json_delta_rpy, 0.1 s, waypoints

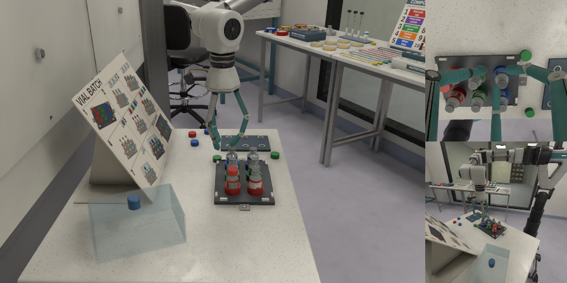R 419 -437 95, 0 1 -100, -78 -62 -1, 34, tips 0 -24 200, 21 12 199, -20 11 199. Base. Camera 709 395 536, -27 -85 -45, -95 31 -1

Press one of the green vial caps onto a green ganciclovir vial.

{"arm": {"position": {"x": -7.6, "y": -69.3, "z": -50.9}, "rotation": {"roll": -0.2, "pitch": 0.0, "yaw": -1.3}, "grip": 0.19, "thumb": {"thumb_x": 0.0, "thumb_y": 0.1, "thumb_z": 0.1}, "index": {"index_x": 0.1, "index_y": 0.0, "index_z": -0.1}, "middle": {"middle_x": 0.4, "middle_y": -0.3, "middle_z": 0.0}}, "base": {"forward": -0.1, "left": 0.4, "turn_left": 0.0}}
